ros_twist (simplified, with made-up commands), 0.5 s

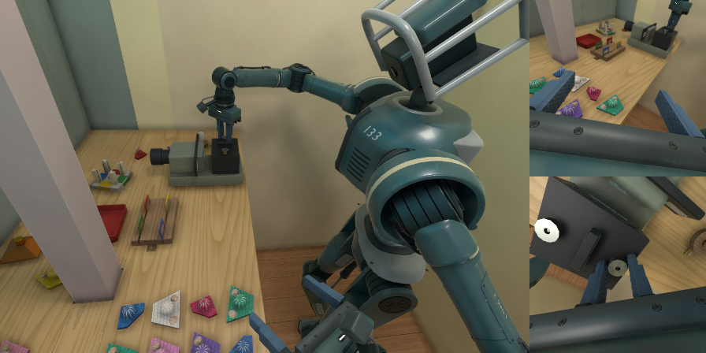R 521 -241 1060, 1 -1 -100, 87 -49 2, 27. L 267 373 1124, 71 -65 -26, -69 -72 -9, 110. Base. Camera 301 613 1547, 6 -80 -60, -99 -13 7

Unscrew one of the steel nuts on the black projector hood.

right_twist: {linear: {x: 0.000, y: 0.000, z: 0.002}, angular: {x: -0.01, y: 0.02, z: 1.35}}
right_gripper: {position: 0.014}
left_twist: {linear: {x: 0.000, y: 0.000, z: 0.000}, angular: {x: 0.00, y: 0.00, z: 0.00}}
left_gripper: {position: 0.110}
cmd_vel: {linear: {x: 0.000, y: 0.000}, angular: {z: 0.000}}
